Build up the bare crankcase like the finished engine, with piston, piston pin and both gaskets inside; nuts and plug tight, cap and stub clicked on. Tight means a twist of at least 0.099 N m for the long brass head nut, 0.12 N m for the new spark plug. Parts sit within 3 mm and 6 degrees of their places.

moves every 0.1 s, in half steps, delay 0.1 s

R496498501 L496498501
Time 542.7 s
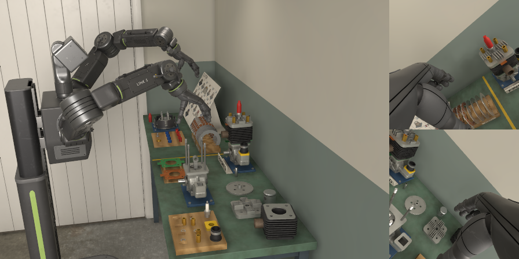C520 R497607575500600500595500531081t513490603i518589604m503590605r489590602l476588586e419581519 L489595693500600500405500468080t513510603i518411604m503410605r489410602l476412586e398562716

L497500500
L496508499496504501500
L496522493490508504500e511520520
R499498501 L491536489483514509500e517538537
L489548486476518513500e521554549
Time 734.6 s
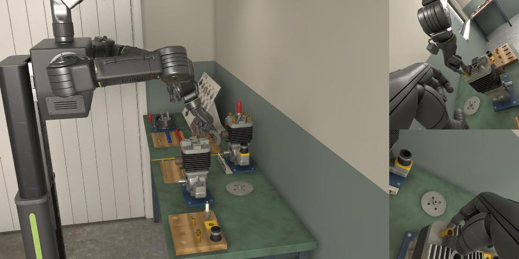C520 R505635613483598509589519459003t512528604i515548605m506538553r492534548l482534544e481553553 L479616658517595474449531580018t514482590i514440591m505464562r492466555l482468550e394565713

R496496499499554499500t500499500i500501500r500499500
R497490497499502501500r500499501
R499482499500464503500t501498500i500501499e500474492
R500482500501422507500t501498500i500502500e503460472
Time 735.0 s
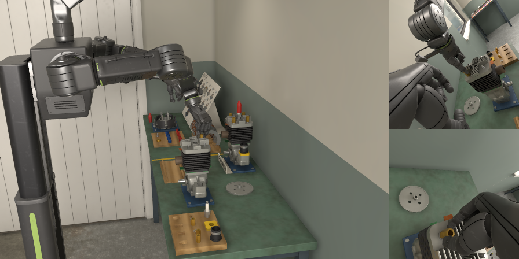C520 R505634613487598512574518435006t512526604i515550606m506538553r492534548l482534544e480553555 L479616658517595474449531580018t514482590i514440591m505464562r492466555l482468550e394565713

R500488500504388510500t501496500i500505500m500500502r500500501l500500501
R500496500504368510500i499505500m500499505r500500503l500500502e517508424
R499498501503360506500t500498500m500498506l500499502
R499500501501358501500i498502500m500499506r500499503
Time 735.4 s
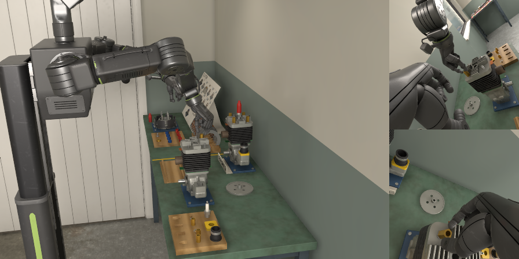C520 R505632614477597502597523493011t513523604i514555605m506537556r492534550l482534545e482551544 L479616658517595474449531580018t514482590i514440591m505464562r492466555l482468550e394565713

R497498503500356500500m500500505r500501503l501499503
R496500504500358500500r500501503l501499502
R494498503501358501500r500501503
R494498500503358500500l500500501
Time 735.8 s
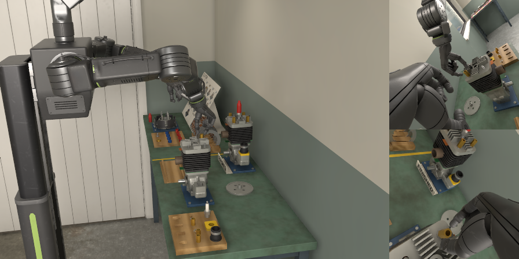C520 R505633614483597483569524568012t512522604i513556606m506536562r492534554l483532548e484555536 L479616658517595474449531580018t514482590i514440591m505464562r492466555l482468550e394565713

R494498500504358501500l500500501
R494500497508358500500e500562500
R493500496513358501500l500500501
R494506494511356503500
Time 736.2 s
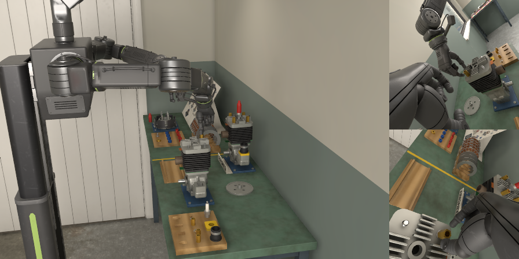C520 R504632614500597477494523597012t512522604i513556606m506536562r492534555l482532549e484565534 L479616658517595474449531580018t514482590i514440591m505464562r492466555l482468550e394565713

R493512496508360503500t500503500i500496500l500501501e492546562
R493514496504380501500t500505500i500494500e493528575
R494510497503408500500e493508566
R497504497500444500500t500504500i501494500
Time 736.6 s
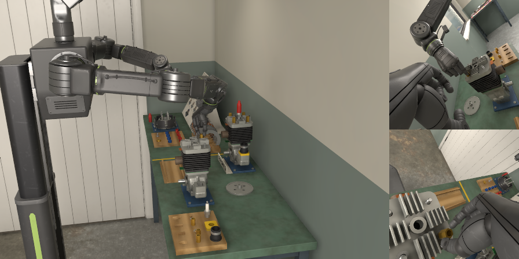C520 R504635614513598488426518565007t512525604i513553606m506536562r492534555l482533550e482571544 L479616658517595474449531580018t514482590i514440591m505464562r492466555l482468550e394565713

R497500497t500499500i501494500
Rt500499500i501494500
Rt501505498i501495498
Rt501514496i501490495m500500498r500500498l500500498
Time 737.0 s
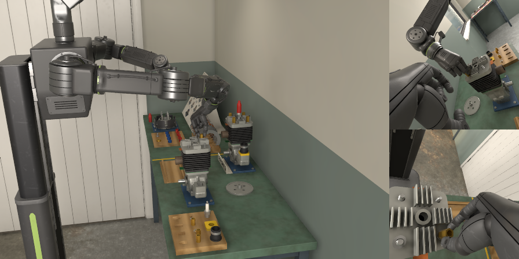C520 R504635614514598490416517551006t512524605i513548606m506536562r492534555l482533550e482571547 L479616658517595474449531580018t514482590i514440591m505464562r492466555l482468550e394565713

R500500497499508499500t502520493i503484492m500500497
R500498497500546500500t502519493i503483492r500500497
R501498499501592499500t502518494m500500497l501500498e508484441
R501498499501626499500m500500497r500500498
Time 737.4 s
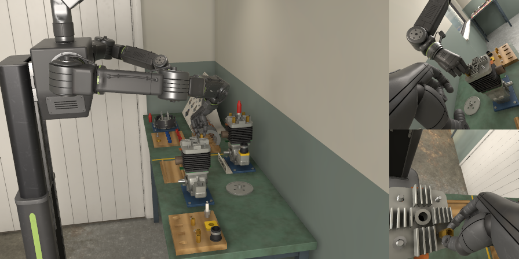C520 R504635614513598488424518562002t512527604i516548605m506537559r492534553l482533548e483570543 L479616658517595474449531580018t514482590i514440591m505464562r492466555l482468550e394565713

R501498496503638500500r500500498l501500498e508454432
R501498496503638500500t505517494m500500497r499500498l500500498
R503498497503636500500
R501498496503634500500t508517494m500500498r500500498l500500498
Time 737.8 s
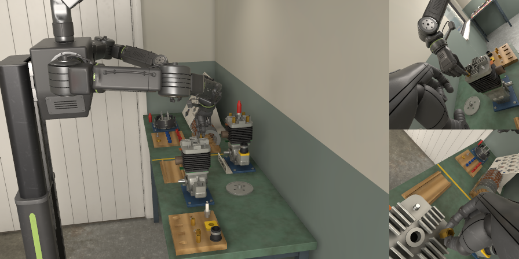C520 R505635614501598482492519598001t509529604i517548605m506537556r492534551l483533546e484560534 L479616658517595474449531580018t514482590i514440591m505464562r492466555l482468550e394565713

R500498494504632499500e497438517
R499498496504632499500t509517494m500501498r500501498l500501498e499478516
R499498496504636499500e500512514
R499498496503640497500e501538524
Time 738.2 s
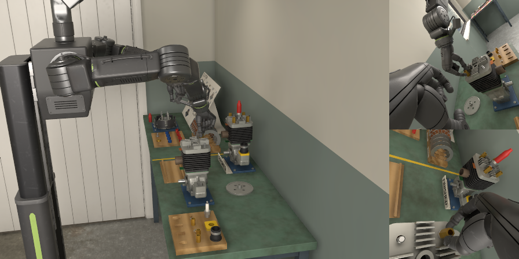C520 R505635614488598487564518575002t510528604i517548605m506537553r492535549l482534544e483553535 L479616658517595474449531580018t514482590i514440591m505464562r492466555l482468550e394565713

R497498494500640497500
R496498496500642497500t508517493i500483492r500501499l500501499e496522564
R496498496499642499500e489492588
R494498497499642499500e479468606
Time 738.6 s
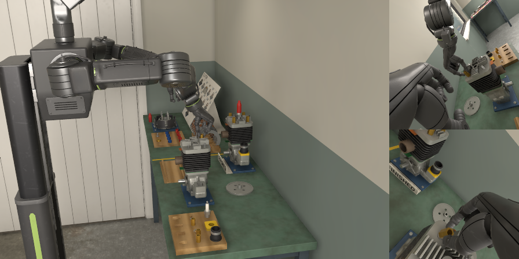C520 R505635613484599501599516502003t513528604i514548605m506538553r492535548l482535543e483557544 L479616658517595474449531580018t514482590i514440591m505464562r492466555l482468550e394565713

R494498497499640499500t505516495i503486495e476480600
R494496497497610497500t501507498i501493498e478490579
R496496499499568499500t499500500i499500500
R499492499499516501500t499498500i499500499
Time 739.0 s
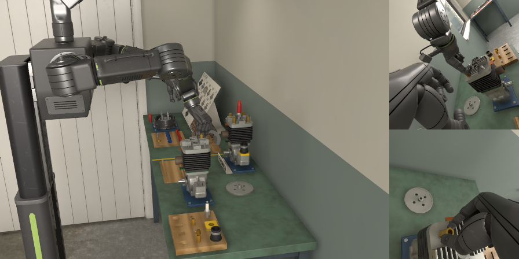C520 R505635613490599511574515434003t515528604i514550606m506538553r492536547l482535542e479554558 L479616658517595474449531580018t514482590i514440591m505464562r492466555l482468550e394565713

R499484499500478503500t500498500i500501499
R499482499501434504500t500498500i500501499
R499486499506396508500t500496500i499503500
R500494500504370510500t500497500
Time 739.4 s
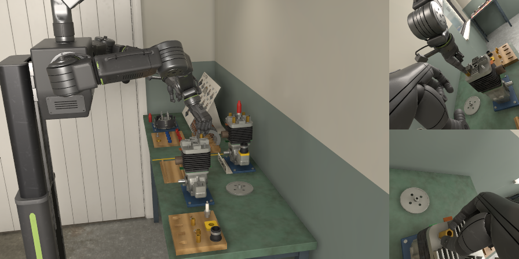C520 R505633613486599509584516448007t514525604i513551605m506538553r492536547l482535542e481551553 L479616658517595474449531580018t514482590i514440591m505464562r492466555l482468550e394565713

R500496500503360508500i500503500m500500502r500500501l500500501e517510415
R500498503500356503500t500499500i500502500m500499504r500499504l500498504
R497498503501356501500t499500500i500502500m500499503r500499503l500499503
R496500501501356499500m499499506r500499505l501499505
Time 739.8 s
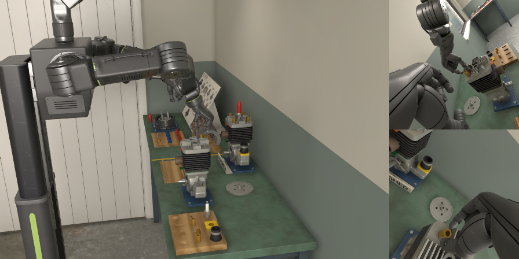C520 R505633614480598494594521526011t514523604i513555605m506537555r492535549l482534545e483552540 L479616658517595474449531580018t514482590i514440591m505464562r492466555l482468550e394565713

R494498503503356500500t499500500m499500504r500499504
R496498501503356500500r500499504l501499503
R496500501501356501500m500500502l500499502
R496500499506356500500m500500502l500500501
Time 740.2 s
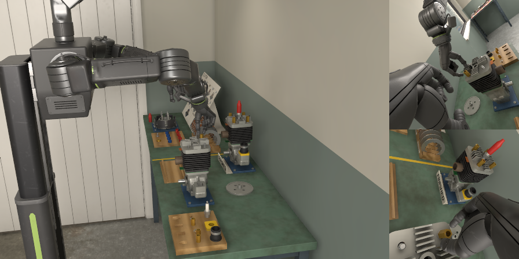C520 R504633614491598481541521589011t513523604i513556605m505536560r492534554l482533549e484558533 L479616658517595474449531580018t514482590i514440591m505464562r492466555l482468550e394565713

R496500496513356501500r500500501l500500501e499574507
R494504494514356503500m500500502
R493508496508356503500e492552562
R492512497504372501500t500504500i500496500e492532582
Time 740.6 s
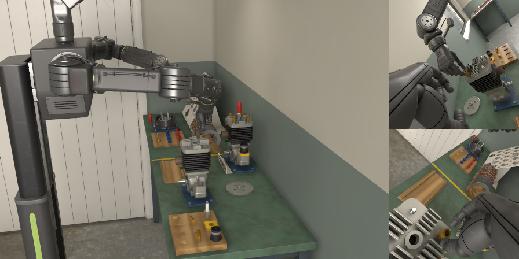C520 R505633614506599485460516590011t513523604i513556605m505536562r492534555l482533550e483570537 L479616658517595474449531580018t514482590i514440591m505464562r492466555l482468550e394565713

R493510499501396501500e489512579
R494506497501434501500t500504500i500496500m500501500e493502558
R496502496500466500500t500502500i501495500
R499500496t500499500
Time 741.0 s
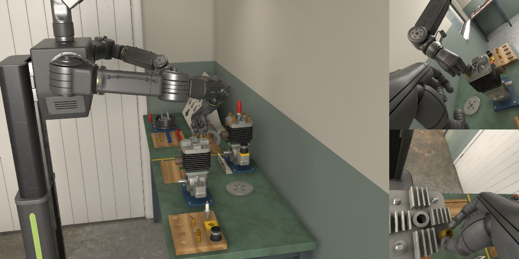C520 R504635614512599492417514554007t513525605i513552605m505536562r492534555l482533550e482571547 L479616658517595474449531580018t514482590i514440591m505464562r492466555l482468550e394565713

Ri501495500
Rt500501500i500497500
R497500497500502500500t500508498i500493497m500500499r500500499l500500499
R500500497500534500500t500512497i501490496m500500497r500500497l500500498
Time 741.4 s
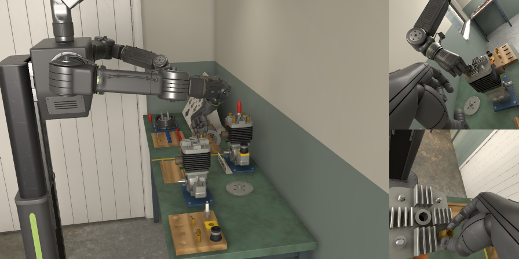C520 R504635614512599492415515551006t513525605i514549606m505537562r492534555l482533550e482571547 L479616658517595474449531580018t514482590i514440591m505464562r492466555l482468550e394565713

R501500499501578499500t501511497l501500498
R503498497501616499500t501511497m500500497l501500498e511478424
R503498497501632499500t502512496i502490496m500500497r500500498l501501498
R503498497503636500500t502514496i502488495r500500498e507442445
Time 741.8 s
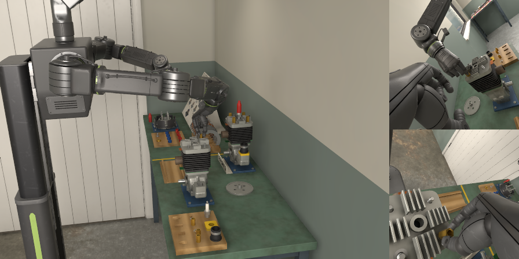C520 R504635614508599486447516584003t512527604i513548605m505537559r492534553l483533548e483568536 L479616658517595474449531580018t514482590i514440591m505464562r492466555l482468550e394565713

R501498499503634500500t502514495i503485494m500500497r500500498l500500498
R500498497506630500500t503516495i503483493r500500498l500500498
R499498496504622501500t503517494m500500498r500500498e496424510
R497498494503620500500m500500498r500500498l500500498e499470510
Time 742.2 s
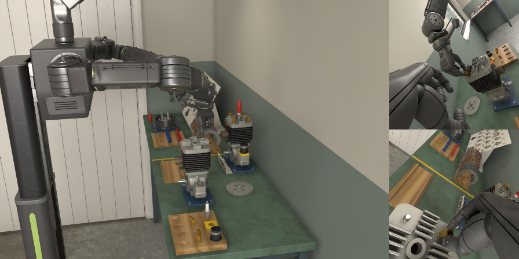C520 R505635614497599486523515596002t511527604i516547605m505537556r492534550l482533545e484554534 L479616658517595474449531580018t514482590i514440591m505464562r492466555l482468550e394565713

R497498494503624500500t506517494m500500498r500501498l500501498
R499498496501632499500
R499498496501638496500t510515495m500501498e501540535
R499498496500640497500e499536555
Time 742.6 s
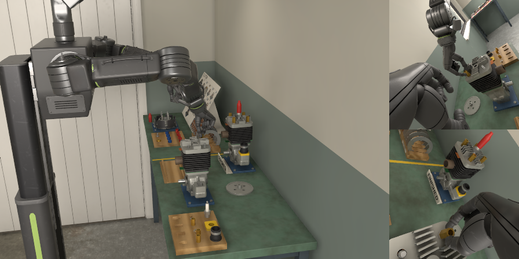C520 R505635614488599493582514556000t508529603i518547605m505537554r492534548l482534543e484555536 L479616658517595474449531580018t514482590i514440591m505464562r492466555l482468550e394565713

R497498494500640497500i499483492r499501499l500501499e493512578
R496498496499638499500e483474605
R496498496497638497500t510516494i499484493e478476610
R494498497497626497500t506511497i501489496e475484596
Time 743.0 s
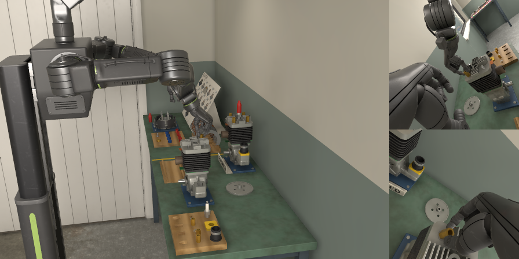C520 R505635613487599504596513477003t512528604i515548605m505538552r491535547l482535542e481554551 L479616658517595474449531580018t514482590i514440591m505464562r492466555l482468550e394565713

R494498497499590499500t500503499i502497499
R496494499499544501500t497500499i503500500
R496488499499496501500t497499500i502501500
R499482499500456503500t499499500i501501500
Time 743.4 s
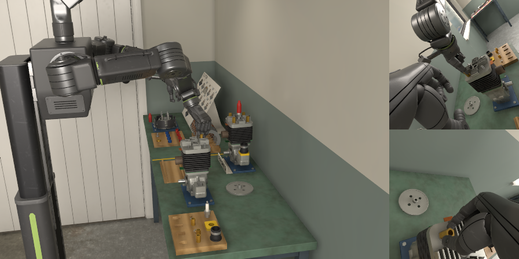C520 R505635613491599509575512435005t511527604i516550606m505538552r491535547l482535542e479554558 L479616658517595474449531580018t514482590i514440591m505464562r492466555l482468550e394565713

R499484499501414507500t499498500i500502500e510472453
R501490499504384510500t500496500i499504500m500499503r500499502l500499501e515482428
R499496499503366508500t501497500i498505500m500499506r500499503l500499503e518506414
R499498501503362506500i498504499m500499507l501498505e518534402
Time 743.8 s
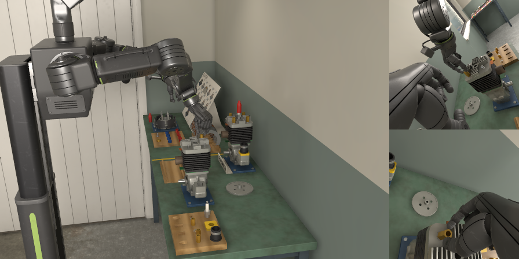C520 R505633614484599503597516480009t510524604i516553606m505537554r491535548l482535543e482550547 L479616658517595474449531580018t514482590i514440591m505464562r492466555l482468550e394565713

R499500501500360503500t502499500i498502499m500499506r500499505l500499504
R499500501501360501500i498501500m500500504l500500502
R496498501500360500500m500500503r500500503l500500501
R494498500503360500500r500501503l500500501
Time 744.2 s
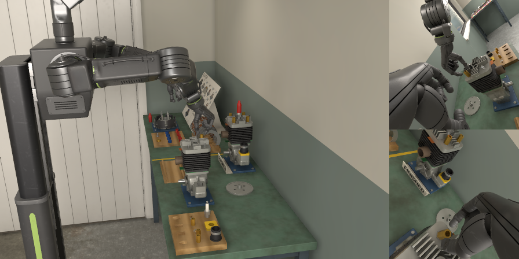C520 R505633614485598489579519558011t512523604i513556605m505536561r492533553l482534547e484555535 L479616658517595474449531580018t514482590i514440591m505464562r492466555l482468550e394565713

R496498501503360500500r500500502
R497498500506360500500l500500501
R496498499510358501500l500500501
R496500496514358503500
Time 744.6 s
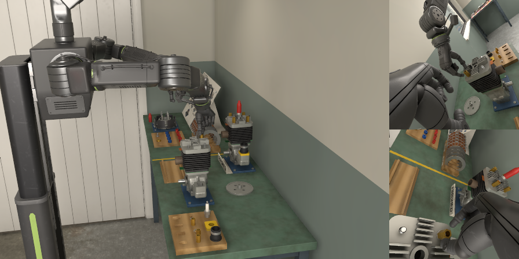C520 R505633614498598482510518598011t513523604i513556605m505537562r492534555l481533548e484564531 L479616658517595474449531580018t514482590i514440591m505464562r492466555l482468550e394565713

R494506494510358504500l501500501e493562555
R493512496507366501500t500503500i500496500l501499501e493534581
R493512499504386501500t500504500i500495500e492512591
R493508499503416500500i500494500e493500575
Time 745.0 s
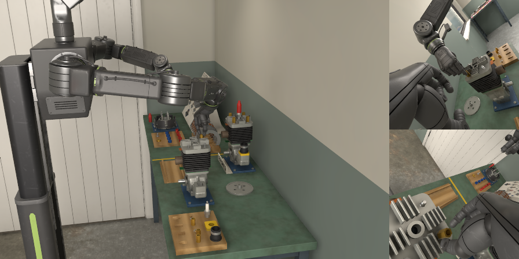C520 R504634614508599490434512574009t513524604i513555606m505537562r492533555l482533550e483572542 L479616658517595474449531580018t514482590i514440591m505464562r492466555l482468550e394565713

R497502497500450500500t500503500i501494500e492496548
Rt500499500i501494500
R499500496i501494500
Rt500502500i500497499
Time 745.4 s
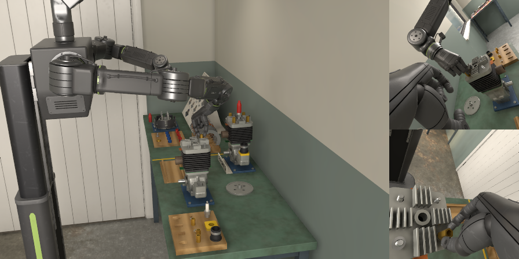C520 R504635614509599493415511552005t513525604i513549606m505537562r492533555l482532550e482571547 L479616658517595474449531580018t514482590i514440591m505464562r492466555l482468550e394565713

Rt501510498i502490496m500500499r500501499l500501499
R499500496500514500500t502516495i503484493m500500497r500500497l500500498
R500500497500558500500t501518494i503482492l501500498
R501500496501602499500t501518494m500500497r500500498l501500498e513480425
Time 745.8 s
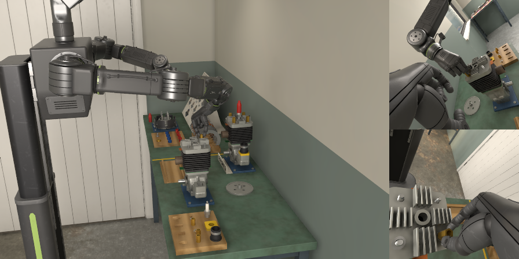C520 R504635614509599493417512555003t513527604i515547606m505537560r492534554l482533548e482571545 L479616658517595474449531580018t514482590i514440591m505464562r492466555l482468550e394565713

R501498496501632499500t502517494i501482492m500500497r500500498l501501498
R501498496503638500500t504517494r500500498
R501498496503632500500t507516494m500500497r500500498l500500498e503426458 Le503500500
R501498499503624500500
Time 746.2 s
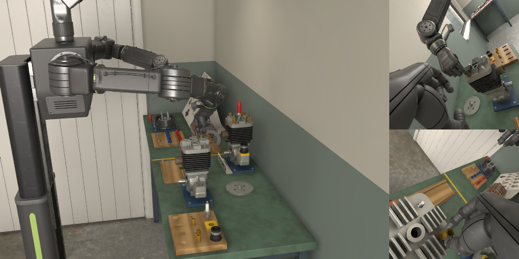C520 R504635614503599487477513596001t509528604i516547606m505537557r492534551l483534546e484563532 L479616658517595474449531580018t514482590i514440591m505464562r492466555l482468550e394565713

R500498497504614499500t508516495m500500498r500500498l500500498
R497498494504606499500m500500498r500500498e496438521
R497498494503600500500e500498500
R497500494503610500500t508517494i501483492m500501498r500501498l500501499
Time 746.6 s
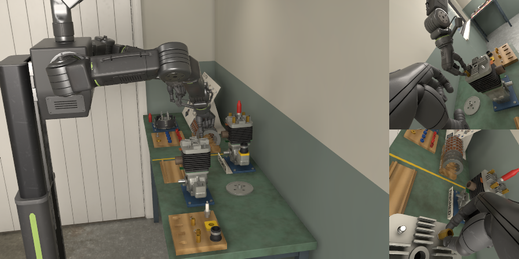C520 R505635614495599489542512590002t510528604i516547606m505537554r492533549l482533544e483550534 L479616658517595474449531580018t514482590i514440591m505464562r492466555l482468550e394565713

R499498493501626499500
R497498494501638496500e503552534
R496498496501644496500e499542558
R494500497500644497500e492512588
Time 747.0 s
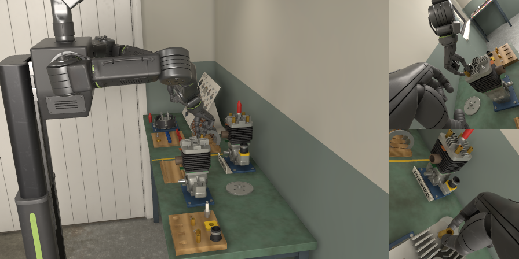C520 R505635613490599496592511538003t515528604i513548606m505538553r492534548l482534543e484558538 L479616658517595474449531580018t514482590i514440591m505464562r492466555l482468550e394564713

R494500497500644497500e482476615
R494498497499644499500e475474619
R494498497497642497500t502514495i503485494r500501500e463470622
R494498500499608499500t501506498i501494498e466478596
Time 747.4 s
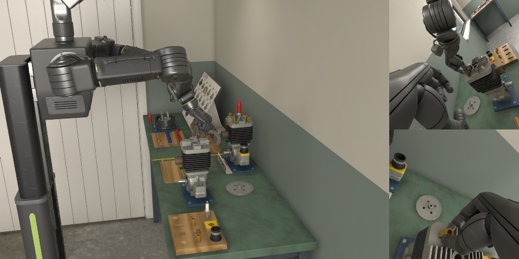C520 R505635613492600505589510455003t514528604i513548605m505538553r492534548l482534543e480554556 L479616658517595474449531580018t514482590i514440591m505464562r492466555l482468550e394565713

R494496500499564499500t501500500i500501500r500499500
R496490499499512501500t503499500i499501500r500499500
R496484496500474503500t503498500i499501499e507494479
R497484497500430503500t501497500i499501499e520502446
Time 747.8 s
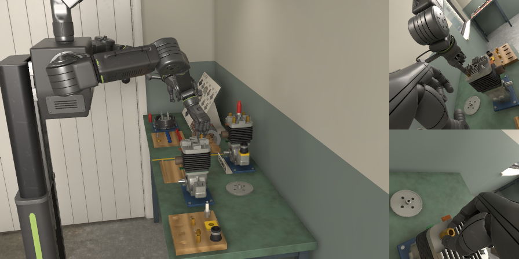C520 R505635614495600507569509428005t514526604i513551606m505538553r492534548l482534543e477551562 L479616658517595474449531580018t514482590i514440591m505464562r492466555l482468550e394565713

R499488499500396500500t500495500i499504499e522494426
R499500499500370500500t499497500i499506500m500500503r500500502l500500502e522496418
R497508500501362499500t499499500i500503500m500500504r500501504l500499503e524520400
R494512500500378489500t499501500m500498505r500500504l501498503e522552395
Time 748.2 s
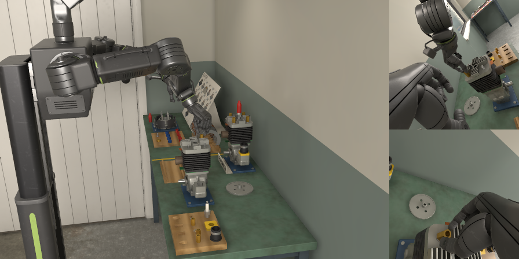C520 R505633613491600502598509481011t514523604i512555605m505538554r492534549l482534544e482550548 L479616658517595474449531580018t514482590i514440591m505464562r492466555l482468550e394565713

R494512497504402476500t499501500m500499505l500499504e515554411
R494510494506440475500m500500503r500500502
R494510497506470483500m500501503
R496506499m500500502r500500502l500500501
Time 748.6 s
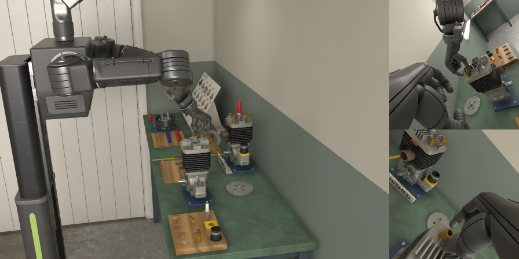C520 R505635613502600501594498534010t513523604i513555605m506537559r492534553l482533548e484557537 L479616658517595474449531580018t514482590i514440591m505464562r492466555l482468550e394565713

Rm500500502l500500501
Rr499500502
Rm500500501
Rr500500501l501500501
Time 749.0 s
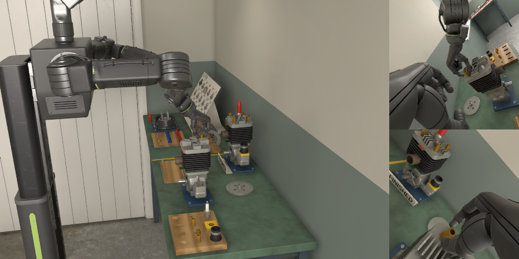C520 R504636614504600502593496536010t513523604i513555605m506537561r492534555l482533549e484558536 L479616658517595474449531580018t514482590i514440591m505464562r492466555l482468550e394565713

hold
R500502497500492500500
R501502496500480500500t499500501
R500502494500472500500
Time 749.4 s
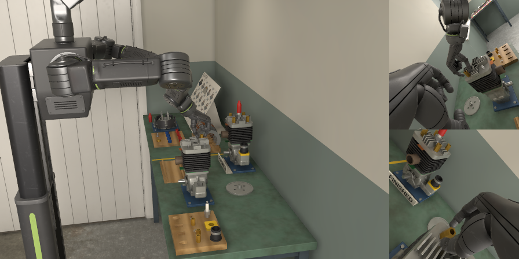C520 R504636614503600502592496538010t513523604i513555605m506536562r492534555l482533550e484557536 L479616658517595474449531580018t514482590i514440591m505464562r492466555l482468550e394565713

R501502493500468500500
R500502494500476500500
hold
Rt497498500
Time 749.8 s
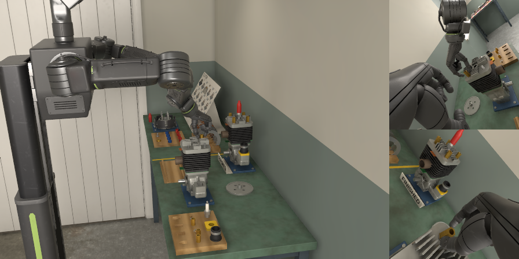C520 R505636613503600502585496553009t514525605i513555605m506536562r492534555l482533550e484557533 L479616658517595474449531580018t514482590i514440591m505464562r492466555l482468550e394565713

Rt498502500i500499500
Rt498506500i500496500
hold
Rt499506499i500496500
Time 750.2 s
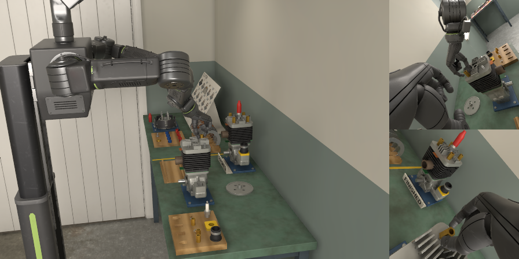C520 R505636613503600502584496554004t512528605i513553605m506536562r492534555l482533550e484557532 L479616658517595474449531580018t514482590i514440591m505464562r492466555l482468550e394565713

Rt500501499i500495500
hold
Rt500505499i500497499
Rt501515496i502489496m500500499r500500499l500500498
Rt503524491i504482492m500500497r500500497
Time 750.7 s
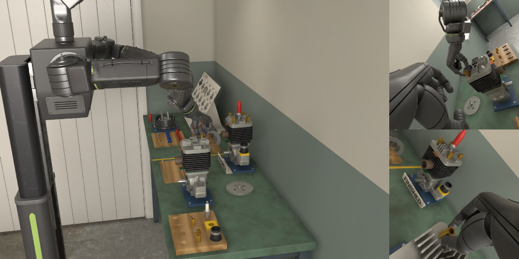C520 R505636613503600502584496554003t512528605i513550606m506536562r492534555l482533550e484557532 L479616658517595474449531580018t514482590i514440591m505464562r492466555l482468550e394565713

Rt503526489i504479490
Rt503526489i502478489m500500497l501500498
R499498501500512500500t506524489m500500497r500500498
R500498497500526500500t509524490r500500498l500500498
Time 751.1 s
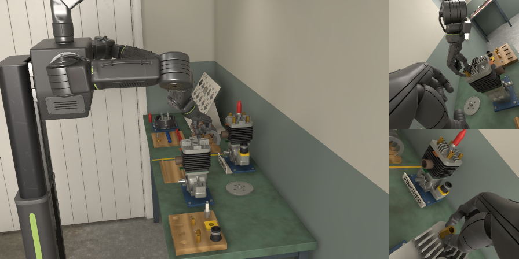C520 R504636613503600502584496554000t508531604i515549605m506537558r492534552l483533548e484557533 L479616658517595474449531580018t514482590i514440591m505464562r492466555l482468550e394565713

R500498494500540500500i503479490m500500497r500500498l500500498e500504525
R500498494500544500500
R499498496500546500500t510525489m500500498r500500498l500500498
R499498496500546500500m500500498r500500498
